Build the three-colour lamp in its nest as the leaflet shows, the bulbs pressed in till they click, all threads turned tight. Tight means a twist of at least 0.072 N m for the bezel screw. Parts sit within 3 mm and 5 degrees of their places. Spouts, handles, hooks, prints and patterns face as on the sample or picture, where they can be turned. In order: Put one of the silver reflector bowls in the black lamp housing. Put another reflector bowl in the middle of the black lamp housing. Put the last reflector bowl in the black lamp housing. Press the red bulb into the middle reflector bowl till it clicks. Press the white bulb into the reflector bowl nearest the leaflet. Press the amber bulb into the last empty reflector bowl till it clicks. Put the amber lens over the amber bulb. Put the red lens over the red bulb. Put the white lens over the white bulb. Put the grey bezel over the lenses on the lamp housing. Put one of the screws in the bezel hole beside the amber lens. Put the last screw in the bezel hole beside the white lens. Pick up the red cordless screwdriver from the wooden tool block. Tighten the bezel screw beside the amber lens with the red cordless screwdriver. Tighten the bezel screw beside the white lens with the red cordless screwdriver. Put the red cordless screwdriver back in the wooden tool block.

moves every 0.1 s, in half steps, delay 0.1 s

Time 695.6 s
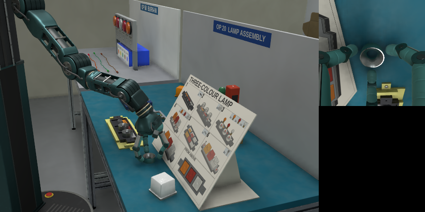C521 R492647520500600500403500524056t500463652i531518652m469518652e423577563

R500502500
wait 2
Rt500502500i498499500m502499500
Rt500504500i496497500m504498500
Rt500504500
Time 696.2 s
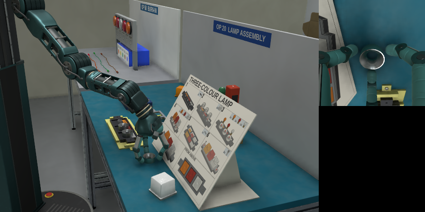C521 R492647520500600500403500524053t500465652i530517652m470517652e423577563

Rt500504500i496497500m504498500
Rt500504500i496498500m504498500
Rt500504500
Rt500507498i490494497m509495497
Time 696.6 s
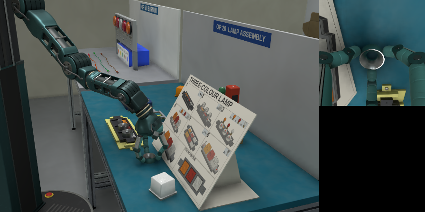C521 R492647520500600500403500524043t500470652i526515653m474515652e423577563

Rt500515494i480488490m520489491
R500498500t500518492i476486487m523487488
R500484500t500516494i480488490m519489491
R499470502t500514495i482489492m518490492
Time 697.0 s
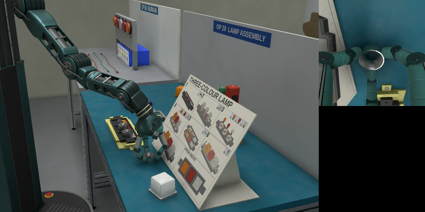C521 R492646520500600500403500524038t500472651i523513651m477514651e423577563

R493466514500496500500t500513495i482490492m517490492
R486468532500494500500i483490492
R475472555500490500500t500512496m516491493
R466474576500488500500i484491493
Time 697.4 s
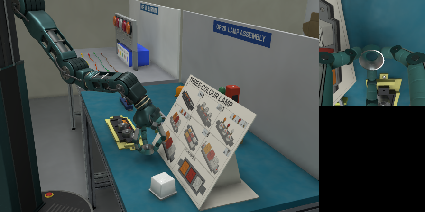C521 R489639526501600500402501520038t500472651i523513652m477514651e418585569

R459480590500486500500m515491493
R455482600502484501500
R453486606501484503500t500511496i485491493m514492494
R452490607501484503500
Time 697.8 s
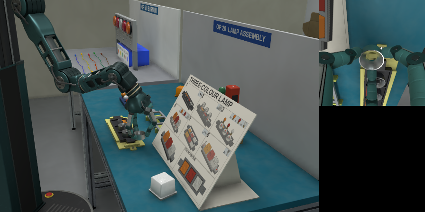C521 R480635547501600499400501509038t500472652i523513652m476514651e407598581

R452492607502484501500i486492494
R451494605502484501500m513492494
R451496605502484501500
R452498607502482501500
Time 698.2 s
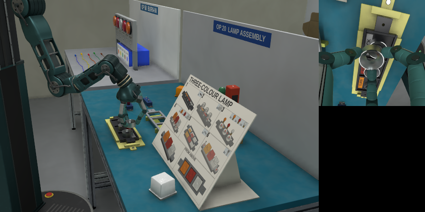C521 R469633570501600499400501497038t500472652i523514652m476514651e396605593

R452500607502482501500
R455504602502484501500
R461508587502488501500
R470512566502490501500
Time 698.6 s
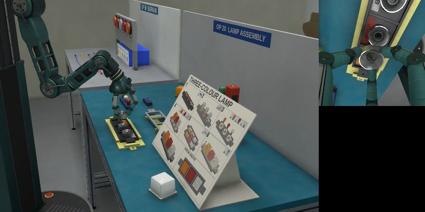C521 R459634592501600499401501485038t500472652i523514652m476514651e384609601

R484520538
R495524511
R500516500
hold
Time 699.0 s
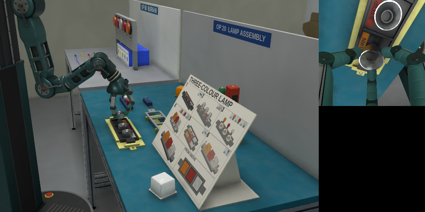C521 R457638597501600500402501483038t500472652i523514652m476514651e380609602

hold
hold
R501506498
R502514497500498500500
R501516498
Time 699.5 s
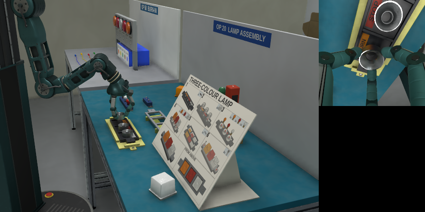C521 R457639596501600500402501482038t500472652i523514652m476514651e380609602

R500514500
R500514500
R500514500
R500512500
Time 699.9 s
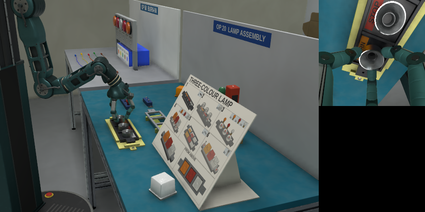C521 R457643596501600500402501482038t500472652i523514652m476514651e379609602

R500510500
R500506500
hold
hold
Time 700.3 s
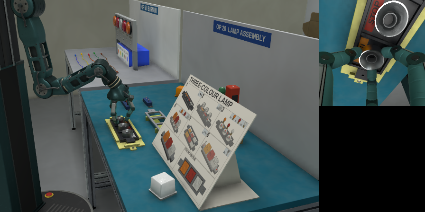C521 R457644596501600500402501482038t500472652i523514652m476514651e378610602

Rt500508497i490493496m510494496
R500500500t500503499i496498499m503498499
Rt500499500i501500500m499500500
Rt500499500
Rt500498500i501501500m499501500
Rt500498500i502501500m498501500
Rt500496500i503502500m497502500
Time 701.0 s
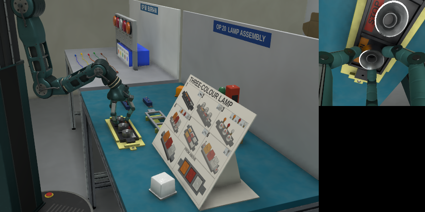C521 R457644596501600500402501482043t500470652i525515652m474515652e378610602

Rt500495500
Rt500497500
Rt500499500
R500498500
